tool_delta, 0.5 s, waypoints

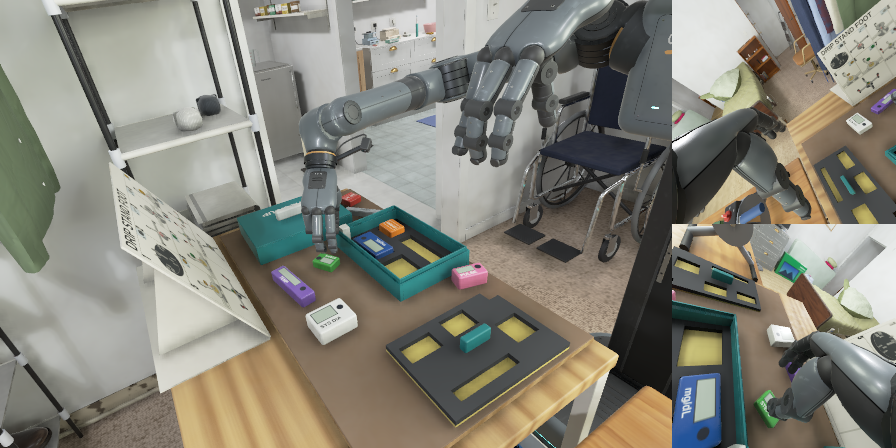R -62 415 664, 0 100 0, -19 0 -98, 50, tips 17 15 124, 27 81 124, 6 82 125, -13 40 66. L 165 143 399, 0 100 0, 86 0 51, 96, tips 17 13 122, 29 -106 123, 6 -107 125, -18 -107 121. Camera 1330, -6 50 86, 99 13 0

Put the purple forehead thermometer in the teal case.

R436558509500500572502t500497500i500500501m500499500r500500501 L500500500
